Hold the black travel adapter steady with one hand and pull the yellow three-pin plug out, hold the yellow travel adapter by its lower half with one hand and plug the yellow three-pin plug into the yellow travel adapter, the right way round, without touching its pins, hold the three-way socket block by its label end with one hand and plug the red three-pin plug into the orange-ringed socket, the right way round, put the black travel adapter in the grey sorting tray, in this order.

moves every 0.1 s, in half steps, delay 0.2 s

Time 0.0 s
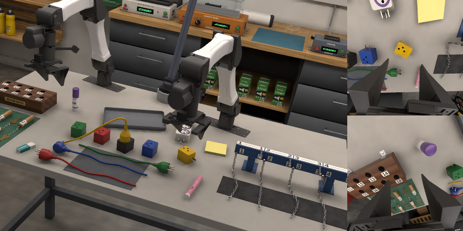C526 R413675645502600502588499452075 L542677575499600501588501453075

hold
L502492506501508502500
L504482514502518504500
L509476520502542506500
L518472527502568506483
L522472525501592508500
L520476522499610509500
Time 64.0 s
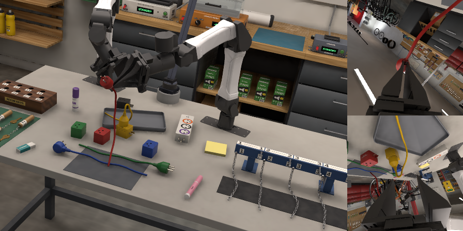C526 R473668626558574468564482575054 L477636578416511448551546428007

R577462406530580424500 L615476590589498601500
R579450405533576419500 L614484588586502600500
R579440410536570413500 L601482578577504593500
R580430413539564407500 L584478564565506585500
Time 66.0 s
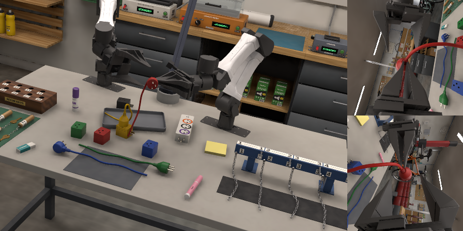C526 R498644594571528435531405493070 L508638601419489443488599498007

R531526461
R525528463499504509500
R516524471
R511520480502502504460
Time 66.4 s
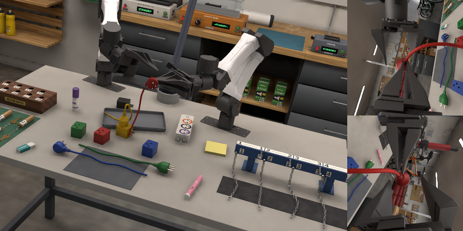C526 R503645589569530434540408500070 L508638601419489443488599498007

R506512484500502504460
R505506487499502503460
R506504489499500503464
hold
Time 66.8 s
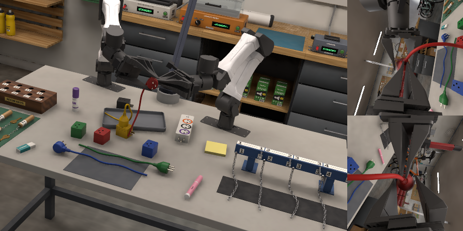C526 R505647587568532434541409499036 L508638602419489443488599498007

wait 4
R504506489 L507484506497502508510
L506486508
L506492508498502505500
L507502510501502502500
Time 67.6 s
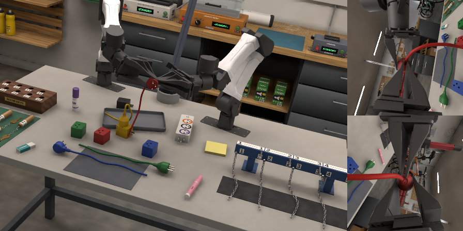C526 R505647587568532434542409499035 L508638601419488443487599498011

L515514515504502498500
L527522523507502497500
L544526536507502495500
L553524543507502491500
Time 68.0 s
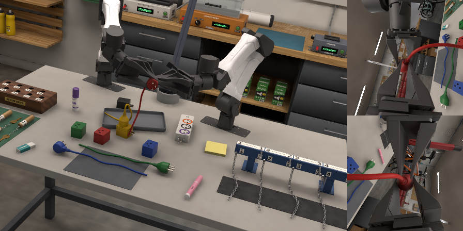C526 R505647587568532434542409499035 L509637602419487443487599497017

L546500537504502483500
L528468529500506474500
L502438530493510457500
L483410536482516442500
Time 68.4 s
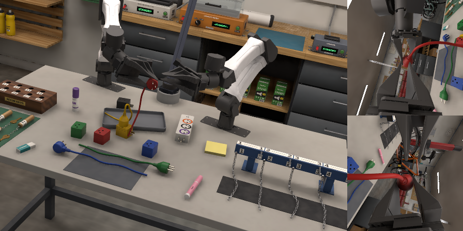C526 R505647587568532434542409499035 L516635607419485444485599495017

L481412552469522428500
L486446569460526413500
L496506582457532399500
L508556590453538390540
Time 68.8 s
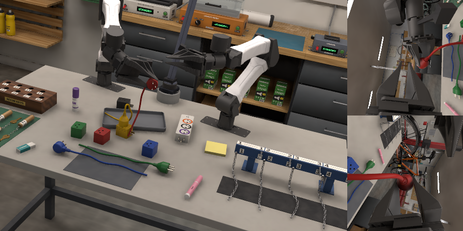C526 R505647587568532434542409499035 L515618611415491447497599486017

L524590587447542386540
L541602585441548388540
L556602580435554393527
L568600571431558399500
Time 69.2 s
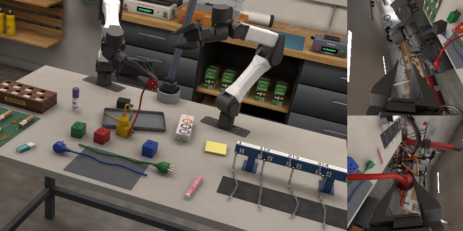C526 R505647587568532434542409499035 L513610623409511461527589463043

L575594564429564406500
L582588554427568412500
L584580544425574421500
L584574538422578429500
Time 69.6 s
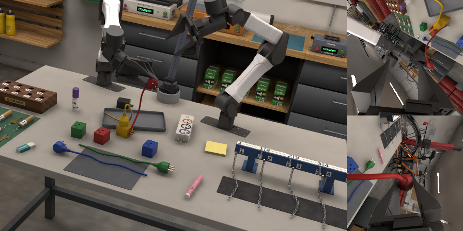C526 R505647587568532434542409499035 L517619635411540477544559432070

L587570530420584441500
L585566526418588450500
L575560518419592459500
L562556513419594467500
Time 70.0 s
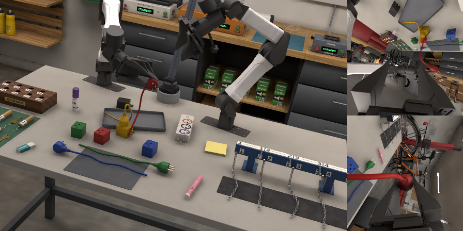C526 R505647587568532434542409499035 L525629643421561490528522407070

L549562507419594469500
L532568504419596469500
L511572504420598471500
L493574505421598473500
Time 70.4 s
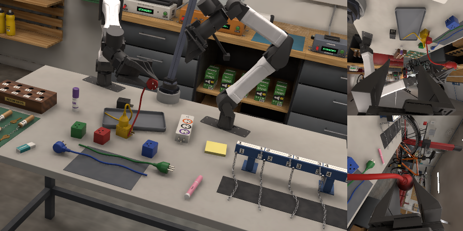C526 R505647587568532434542409499035 L533635648428570500488488401070

L484580509423600472500
L480588509425600471500
L482600508428600470500
L486612504431598466500
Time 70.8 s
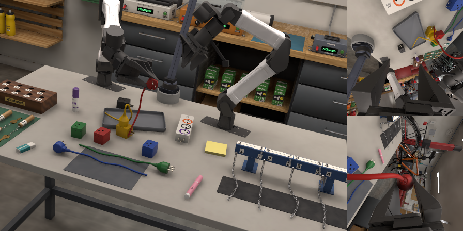C526 R505647587568532434542409499035 L534646650439579505446463425070

L498628501434594459500
L511642495437590449500
L527650486442580442500
L540650476447566438500
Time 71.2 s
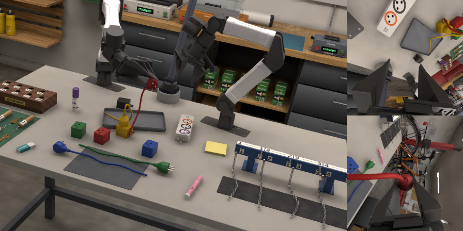C526 R505647587568532434542409499035 L535662652458591503414461467070

L538620473458550448500
L530584474470536465500
L513546484481524482500
L499520492
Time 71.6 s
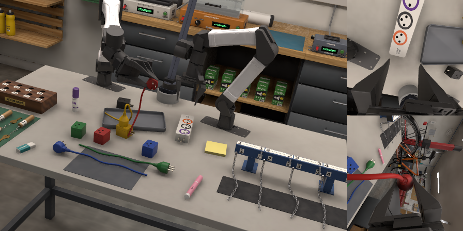C526 R505647587568532434542409499035 L541684650487599489401488504070

hold
hold
L495508498505506502500
L495512498516504502500
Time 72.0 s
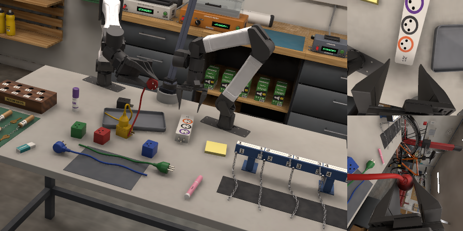C526 R505647587568532434542409499035 L543688648494598483401496512070

L493518490530506500500
L490524482545508498500
L489532479555512496500
L488542483556518493500
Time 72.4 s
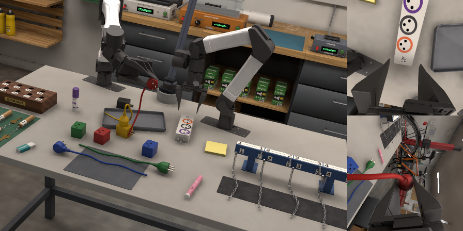C526 R505647587568532434542409499035 L543689647494599486401495512070

L490548498548522495500
L489552511536524498500
L492554517
L492548517
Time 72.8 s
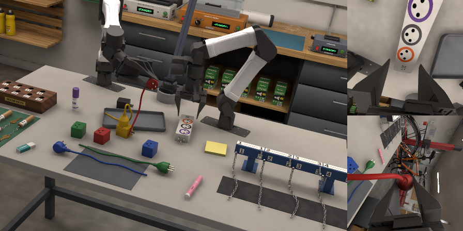C526 R505647587568532434542409499035 L542693641496600507400496507070

L489538511
L489526505
hold
hold
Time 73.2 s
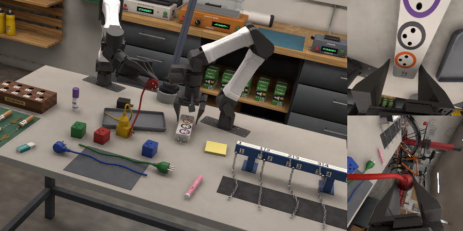C526 R505647587568532434542409499035 L543699643499599516401497514070

L494510502
L499510503504502500460
L501510502504502498460
L501510502504502498460
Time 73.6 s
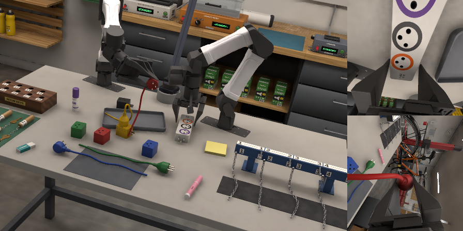C526 R505647587568532434542409499035 L541700643497599517401494515070

L501510502504502498490
L501508502504502498490
L501508502504502498490
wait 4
L483502496502502504500
L465496489501502506500
L451494473497502508500
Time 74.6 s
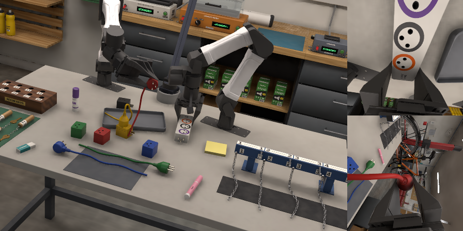C526 R505647587568532434542409499035 L541700642497598517401494515052

L439492459494504507500
L435492454
L437490455
L449490463495506509500
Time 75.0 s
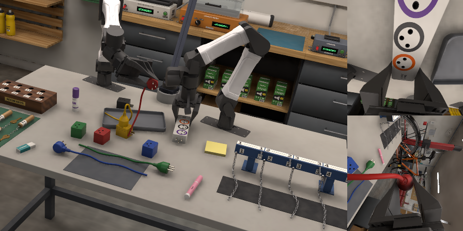C526 R505647587568532434542409499035 L538700640498599517401495514052

L462490473
hold
hold
hold
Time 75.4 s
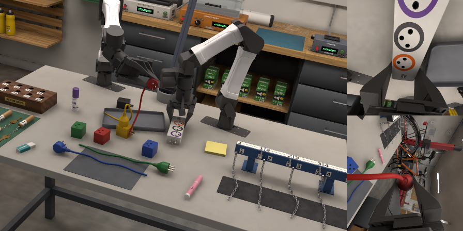C526 R505647587568532434542409499035 L534700636497599516401495515052

L478492490494502507516
L481492491
L488496497490498507500
L497502503483496505500
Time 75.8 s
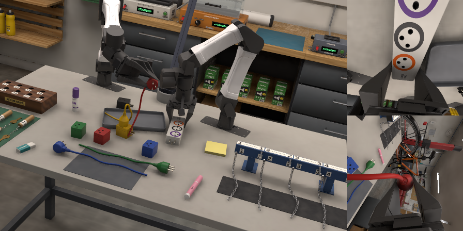C526 R505647587568532434542409499035 L533700636497599516401494516065

L502506510468492507500
L508510514453490507500
L514512512438486507500
L511510504428480509500
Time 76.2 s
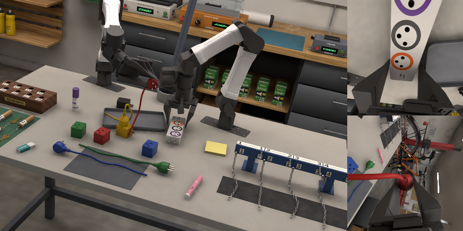C526 R505647587568532434542409499035 L533700637496599509402495518068

L501502497425476517500
L493496494427474523500
L489490489440474523500
L485488491458478524460
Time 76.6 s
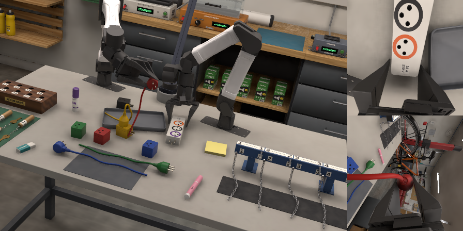C526 R505647587568532434542409499035 L535702642496598481402500520068

L483488490475482522460
L483488492486486517460
L485490491490490513490
L486490493491494510490
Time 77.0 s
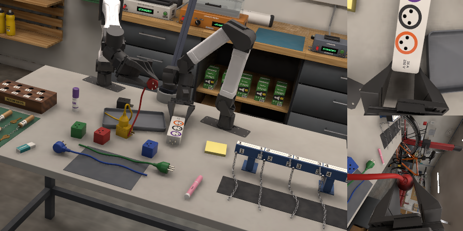C526 R505647587568532434542409499035 L535702642493593463401497513052

L485490496493496509490
hold
hold
R490496517503500501500
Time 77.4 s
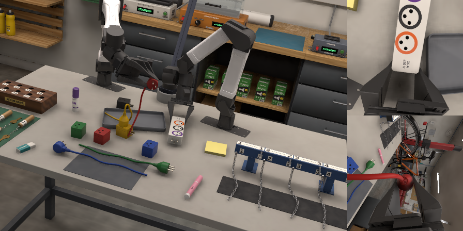C526 R505647587568532434542409499035 L535702641492592462401496510052

R478486544509498501500
R461470586521496498500
R448452633536496493500
R446442673554494488500
R457450699572494484500
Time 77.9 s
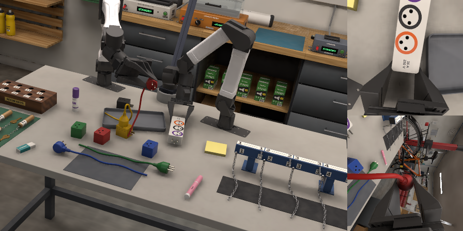C526 R503649590567536435542410494035 L535702641492592462401495510052

R488490710595492483500
R518540710617490484500
R535576687634492488500
R545592661641496494500
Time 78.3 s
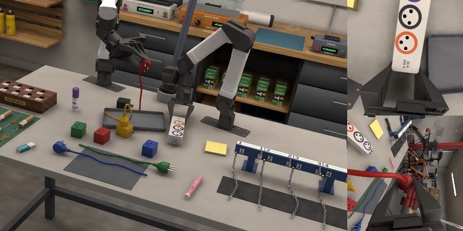C526 R496640613570546445539411476035 L535702641492592462401495510052

R555592633642502502500
R560592600640506507500
R573588558634510512500
R587582519626514514500
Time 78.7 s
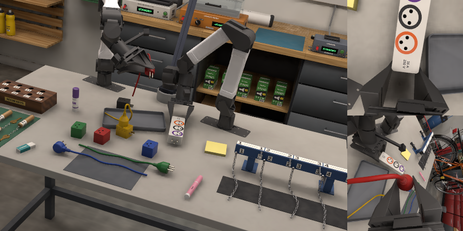C526 R502652633571568480540438433035 L535702641492592462401495510052

R603588482610518514500
R613596454594520512500
R614602436569520508500
R610600431
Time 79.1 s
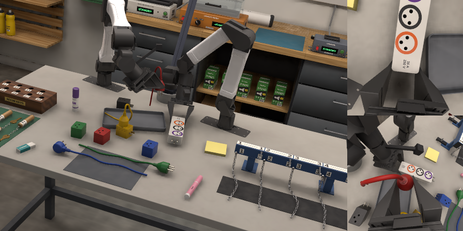C526 R513666634565574517541484410035 L535702641492592462401495510052

R589580453530514500500
R567554478519512498500
R545528494512510497500
hold
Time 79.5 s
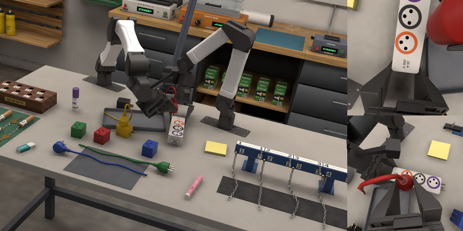C526 R527681626563572529536507407035 L535702641492592462401495510052

hold
hold
hold
R510502502507502495500
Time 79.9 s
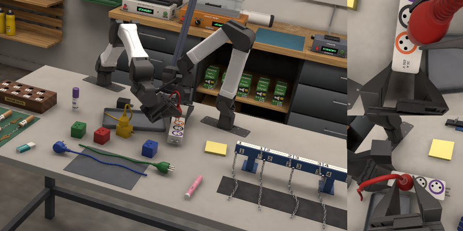C526 R530683625563572529533509406035 L535702641492592462401495510052

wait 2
R511498504504500494500
R513496505500500496500
R518500512499498494500
R525506518
R528510519499496494500
R527508517
hold
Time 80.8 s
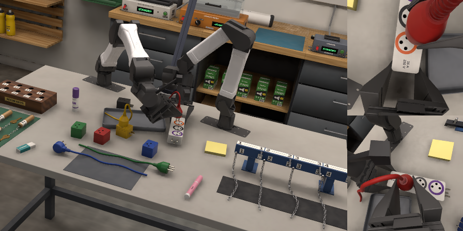C526 R531684626563572529533508406035 L535702641492592462401495510052

R517494504
hold
R510492502
hold
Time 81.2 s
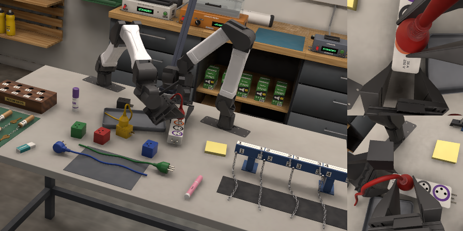C526 R533686627563572530535508407035 L535702641492592462401495510052

hold
R502514506503502501500
R499538509506502508500
R496558511509502511500
R496572511512502512500
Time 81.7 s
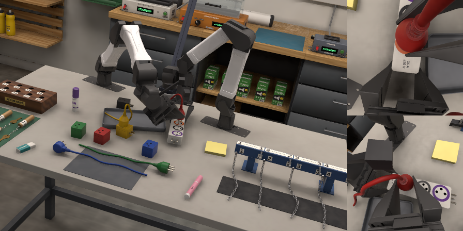C526 R533687627563572530535508407035 L535702641492592462401495510052

R494576511513502514500
R492576512
hold
R490570513
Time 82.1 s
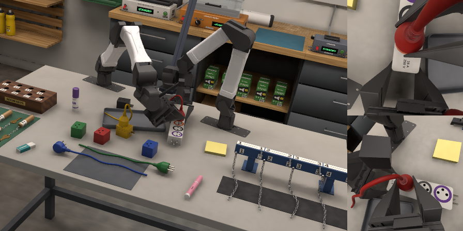C526 R533688628563571530534509406035 L535702642492592462401495510052

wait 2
R489562511510498518500
R489556509
R489554509
R489554509
R491550510506498515500
R492546512
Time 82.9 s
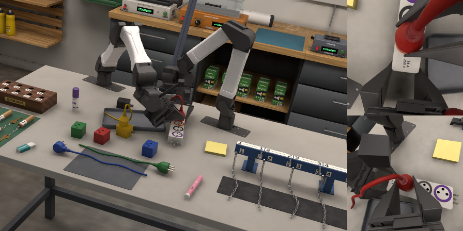C526 R534688627564571530534509406035 L535702642492592462401495509052

R485548511
R481552506508498514500
R485554506510498518500
R491554508512500517500
R493550509507500517500
R491546510504500514500
R491544508501500513500
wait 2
R489550509501496517500
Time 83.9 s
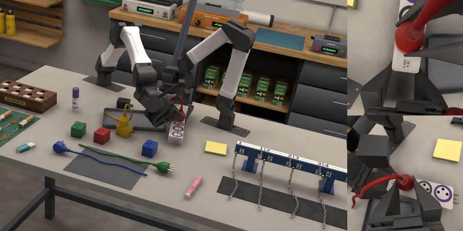C526 R534688627564571531534510406035 L535702642492592462401495509052

R487554510500492520500
R486556513501492522500
R484560513503492523500
R488560512503494523500
R488562507503496523500
R483556505500496520500
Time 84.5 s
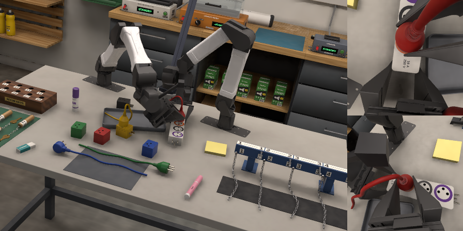C526 R534689627564571530534510406035 L535702641492592462401495509052

R474552505497496519500
R471554504500496520500
R473558503502496521500
R482556508
R490552513500496520500
R484550513
R476548510499496518500
R473548509
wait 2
R476574515501494523500 L495502504501502502500
R475596517505494526500 L504512514507500497500
R473614518506492528500 L507516517509500496500
R469634520504490531500 L510518518511500495500
R460678533503484542500 L510520518
R446730547501476558500 L510520518510500493500
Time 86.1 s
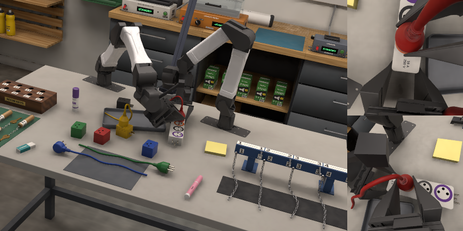C526 R533689627563571530534510406035 L535702642491592462401494509052

R425784565498466577500 L510520518510500493500
R403830587502458595500
R377842625525462613500
R357846659547466630500 L503516518
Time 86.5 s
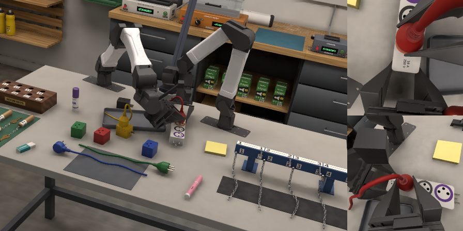C526 R534690627565570530534508406035 L535702642492592462400495507052

R355818658547468626500 L498510512507504497500
R500500500500500500500 L500500500500500500500
hold
hold
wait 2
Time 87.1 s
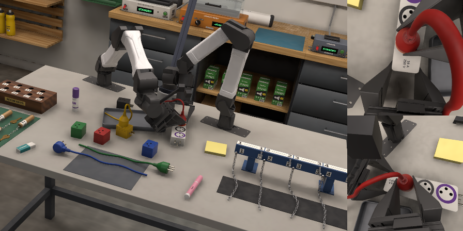C526 R535695628563570532535510407035 L536702641494592462400496507052

R495518504498498505519 L497502503501500502519
R495518504
R495516504498498505500
R494504502 L497500503
R488480497496498502500 L495494504503500503500
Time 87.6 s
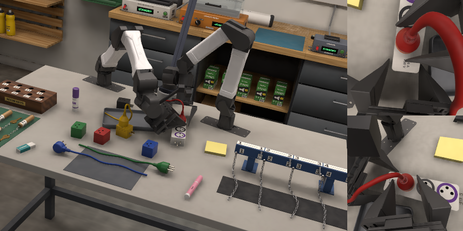C526 R535693627565569531535509407054 L536702641494592462400496507071

R477454488496498500500 L492484508
R466430486 L493468509504500505500
R460414482495498498500 L495448513506498504500
R458418483494500496500 L496430517
R462432492497500497500 L503424516
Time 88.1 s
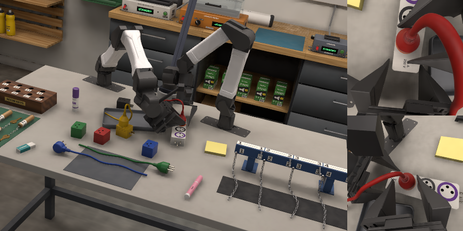C526 R533691626564569532536510407054 L536701641494592462400496507071

R468436512499500498500 L512436512
R472426525 L518456506
R466390537493500494500
R451352549488502492500
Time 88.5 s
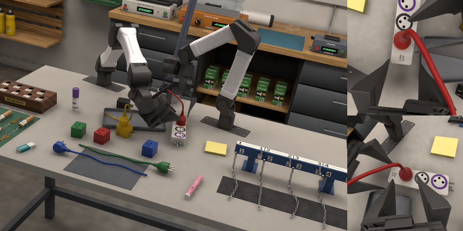C526 R528686625565569532534511407054 L535692643491593464400493507071

R436326564482504493500
R424316576476504495500
R419322591472504495500
R419336605470502496500
